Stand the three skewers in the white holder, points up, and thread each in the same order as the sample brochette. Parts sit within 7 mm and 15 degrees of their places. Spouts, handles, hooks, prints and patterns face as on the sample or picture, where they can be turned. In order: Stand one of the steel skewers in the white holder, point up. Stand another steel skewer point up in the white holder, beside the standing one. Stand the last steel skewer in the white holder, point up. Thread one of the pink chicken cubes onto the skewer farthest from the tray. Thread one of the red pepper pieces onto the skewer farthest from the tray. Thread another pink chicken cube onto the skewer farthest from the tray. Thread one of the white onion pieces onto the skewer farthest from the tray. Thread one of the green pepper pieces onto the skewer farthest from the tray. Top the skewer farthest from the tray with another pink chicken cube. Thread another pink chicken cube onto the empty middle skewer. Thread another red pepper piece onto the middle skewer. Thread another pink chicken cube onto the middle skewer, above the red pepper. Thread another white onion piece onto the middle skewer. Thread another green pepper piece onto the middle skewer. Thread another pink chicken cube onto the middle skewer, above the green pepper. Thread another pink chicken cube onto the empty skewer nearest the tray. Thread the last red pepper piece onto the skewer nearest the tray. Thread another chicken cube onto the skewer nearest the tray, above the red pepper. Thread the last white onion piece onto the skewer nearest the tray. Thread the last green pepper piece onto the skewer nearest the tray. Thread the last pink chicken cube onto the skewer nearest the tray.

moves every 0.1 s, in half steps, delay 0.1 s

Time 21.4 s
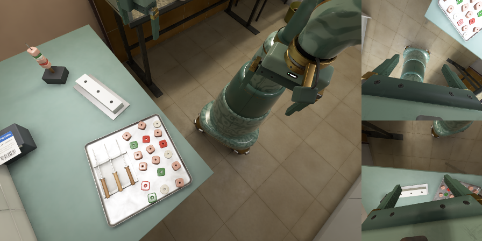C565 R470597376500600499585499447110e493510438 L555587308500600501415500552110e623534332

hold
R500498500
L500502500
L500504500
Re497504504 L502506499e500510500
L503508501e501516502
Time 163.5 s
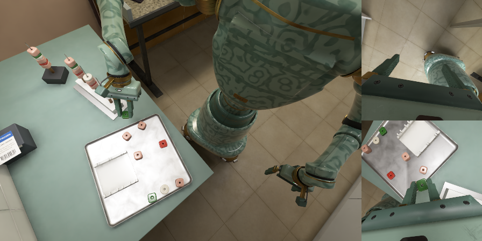C565 R456634319495590456401501513027e448580413 L615686270500600500415500552110e670634317

R472446589502532499500
R462444583502532499500
R451442575500534500500
R436438563500536500500e538466550
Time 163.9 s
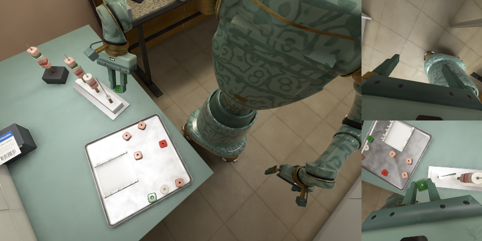C565 R448621340483590460408501540027e459563435 L615686270500600500415500552110e670634317

R428440549500534500500e526486532
R432448533500528500500e513492511
R445460520503522501500
R469478509501512502500
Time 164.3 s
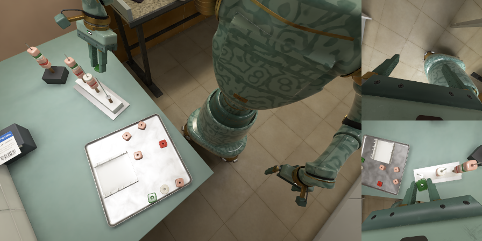C565 R435611348476590464418501557027e462561439 L615686270500600500415500553110e670634317

hold
R498498501
hold
R497500499500500500504
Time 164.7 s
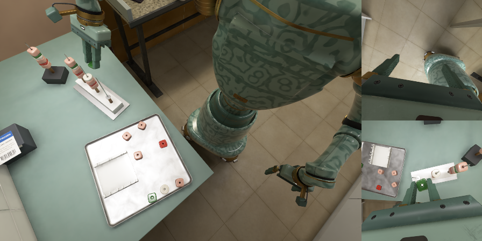C565 R432609349474590465420500560027e462561439 L615686270500600500415500553110e670634316

R479504504
R458506511
R446504513
R445500511
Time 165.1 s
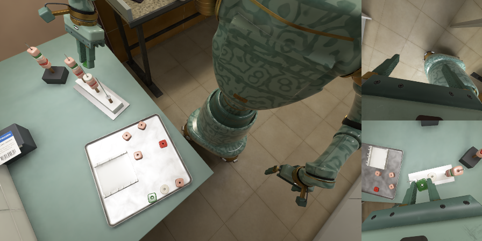C565 R424610350475590465420501560027e462561438 L615686270500600500415500553110e670634316

R460504510
R476510506
R490518503
R498528501
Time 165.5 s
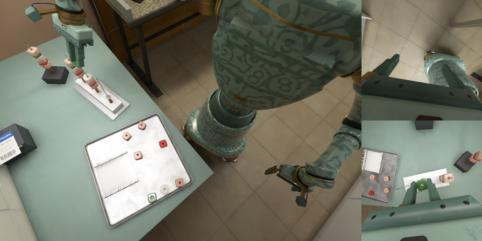C565 R418611351474590465420501560027e461562437 L615686270500600500415500553110e670634316

R500548500
R500566500
R500568500
R501560502
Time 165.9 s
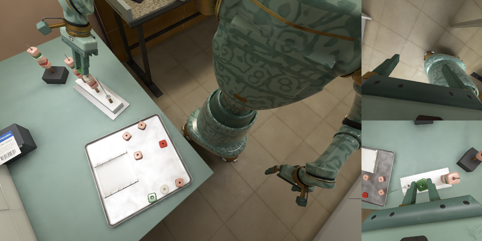C565 R417622351474590464420500560027e460562437 L615686270500600500415500553110e670634316

R503536501
R501514502
R501510502
hold
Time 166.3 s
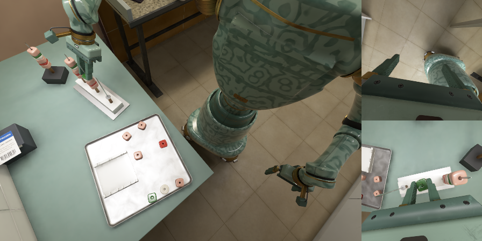C565 R418627351473589464420500560027e460563436 L615686270500600500415500553110e670634316

hold
R501506502
R500502500501500497511
hold
R500498500502500499500
hold
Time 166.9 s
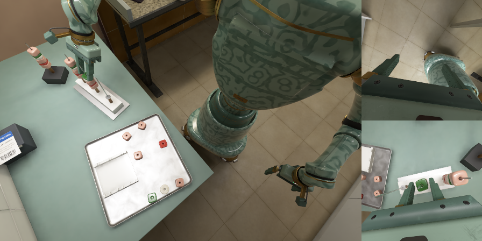C565 R417628351475590464420501560038e460563436 L615686270500600500415500553110e670634316

R505496504
R520492526
R540488547e538474543
R562494542
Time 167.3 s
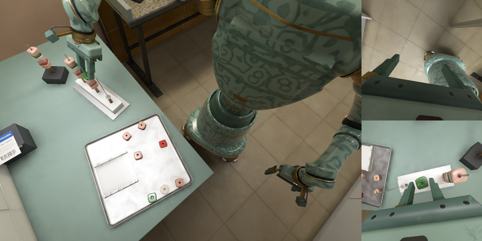C565 R419627353475590465420501560038e461561438 L615686270500600500415500553110e670634316

R578506520
R578526482500498500500
R572538449
R566544432501498497500
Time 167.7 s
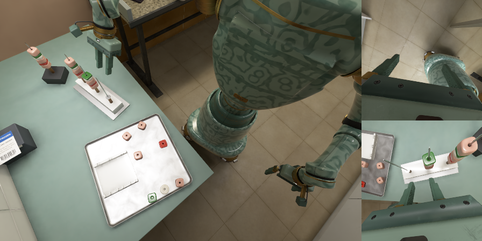C565 R435628357474590464420500559038e467558444 L615686270500600500415500552110e670634317

R557542423
R546540415500498500500
R539538410
R527536405500498500500
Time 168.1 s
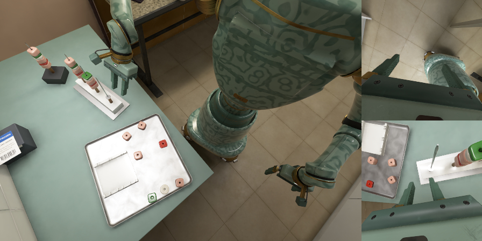C565 R447638340475590465419501558038e455569430 L615686270500600500415500553110e670634317

R517534403500496500500
R511532400e477558399
R510530402
R507524415498498501500
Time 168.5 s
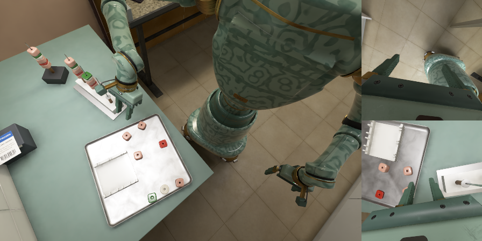C565 R452646319476590464418501557038e448584408 L615686270500600500415500553110e670634317

R504518435
R501510463
hold
hold
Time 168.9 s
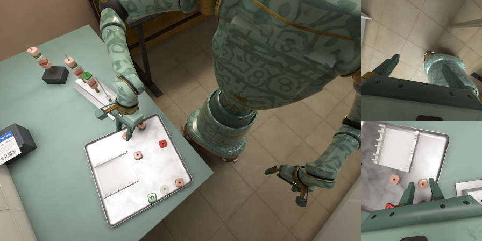C565 R453650304476590464417501556038e447591394 L615686270500600500415500553110e670634317

hold
R498520501
R498540501
R501540502
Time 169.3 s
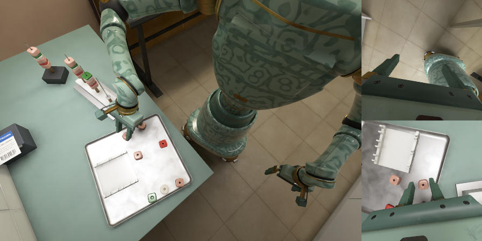C565 R453652304476590464417501556038e447592394 L615686270500600500415500553110e670634317

R501528502
R501518502
R501510502
hold
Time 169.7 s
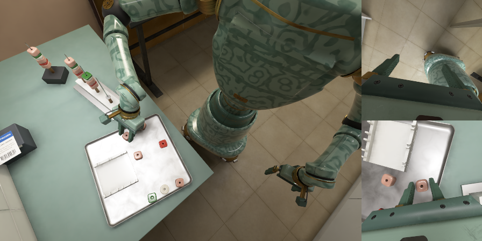C565 R453659304476590464417501556038e448595393 L615686270500600500415500553110e670634317

R500500500
R500500500500500500494
hold
hold
